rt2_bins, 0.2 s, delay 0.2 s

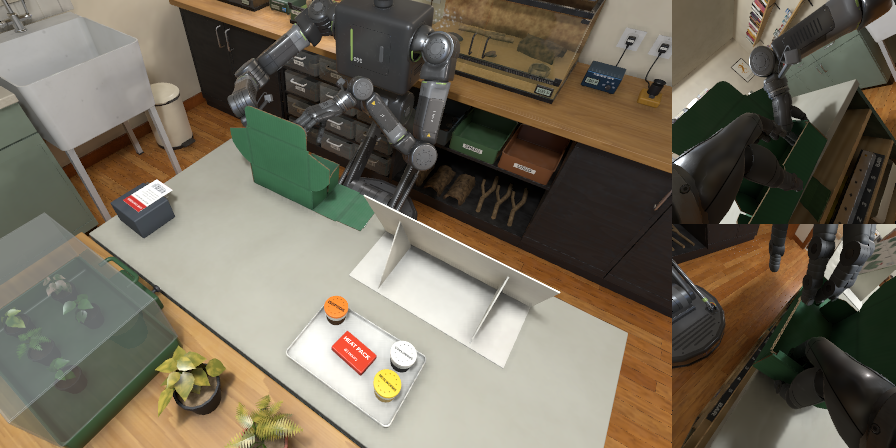R 483 -120 819, 2 -17 -99, -4 98 -17, 4, tips 16 40 122, 21 59 123, 4 60 123, -12 60 120, -27 66 108. L 388 -32 908, 38 -15 -91, -73 55 -40, 72, tips 15 -7 127, 21 -93 127, 4 -96 125, -13 -100 122, -28 -100 105. Base. Camera 1211 633 1660, -55 -37 -75, -57 82 1

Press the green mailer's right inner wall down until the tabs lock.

0 128 128 128 128 128 128 255 128 128 128 128 128 128 128 128 128 128 128 128 128 128 128 128 128 128 128 128 128 14 128 128 128 128 128 128 128 128 128 128 128 128 128 128 128 128 128 128
